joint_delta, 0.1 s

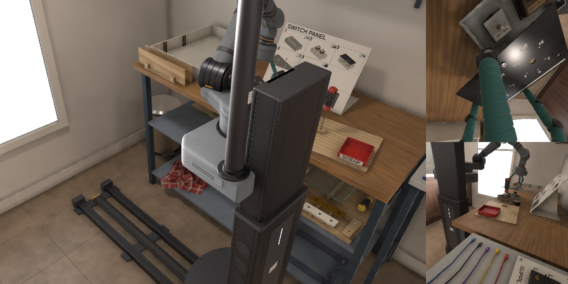R joints 16 60 41 88 -11 68 19, 332 -408 950, 9 15 -99, -87 49 -1, 126. Torso joints 790. Base. Camera -543 791 1745, 54 -59 -60, -72 -70 5

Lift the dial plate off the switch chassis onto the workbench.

R481460511475505509522492 B500500500
